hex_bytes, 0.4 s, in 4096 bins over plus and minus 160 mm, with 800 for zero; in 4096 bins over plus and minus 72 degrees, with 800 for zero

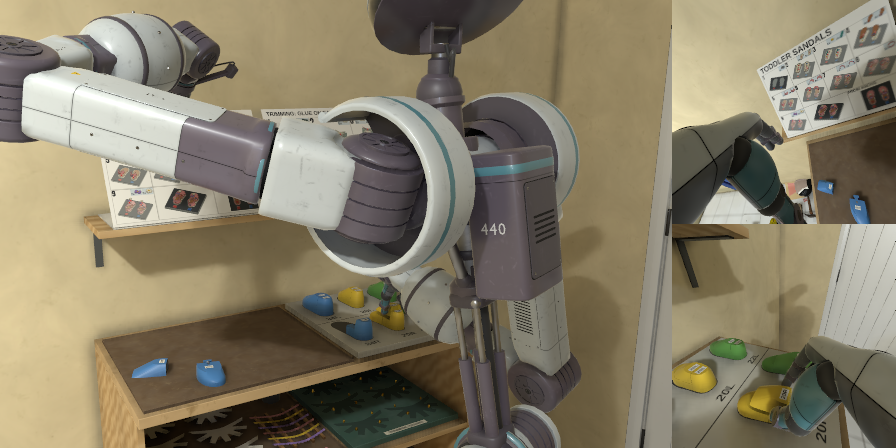R 163 613 1687, -24 87 43, 84 -3 54, 20, tips 24 29 153, 23 83 155, 9 56 79. L -348 168 1349, 0 100 0, 77 0 -64, 119, tips 22 14 152, 30 -130 154, 6 -130 154. Camera 688, 0 22 98, 100 0 0

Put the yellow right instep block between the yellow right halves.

7DB7F783C800804803F618008008008008008008008008007FF800800800800800000800800800800800800800800800
